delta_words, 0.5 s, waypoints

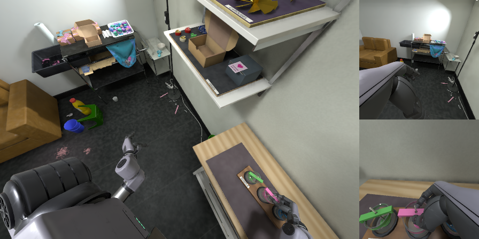R 526 794 -74, -32 79 53, 93 16 32, 3, tips 15 33 124, 21 58 125, 5 45 63, -12 43 55, -28 40 51. L -235 686 222, 34 78 52, 83 1 -56, 96, tips 15 12 123, 26 -105 124, 5 -106 125, -16 -106 122, -40 -102 103. Base. Camera 903, 0 89 46, 100 0 0

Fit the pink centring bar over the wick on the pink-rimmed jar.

R down 1 tipaway 0 open 7t500495500i500505500m500500500r500499501l500499501 L right 0 B500500500
